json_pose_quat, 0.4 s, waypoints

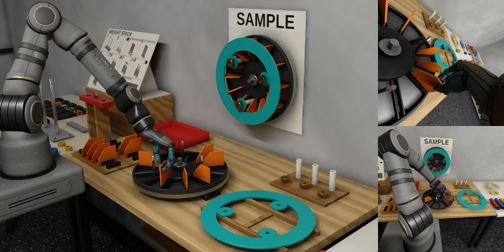R 374 -191 903, -15 -8 -98, 48 -88 0, 1, tips 13 33 105, 18 46 105, 3 47 106. Base. Camera -351 -1185 1430, 61 73 -31, 76 -65 -4
{"arm": {"position": [0.374, -0.191, 0.903], "rotation": [0.021, 0.965, 0.248, -0.086], "gripper": 0.001, "thumb": [0.013, 0.033, 0.105], "index": [0.018, 0.046, 0.105], "middle": [0.003, 0.047, 0.106]}, "base": [0.000, 0.000, 0.000]}

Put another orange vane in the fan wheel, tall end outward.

{"arm": {"position": [0.376, -0.192, 0.893], "rotation": [0.021, 0.968, 0.235, -0.086], "gripper": 0.000, "thumb": [0.014, 0.039, 0.102], "index": [0.017, 0.042, 0.104], "middle": [0.004, 0.045, 0.105]}}
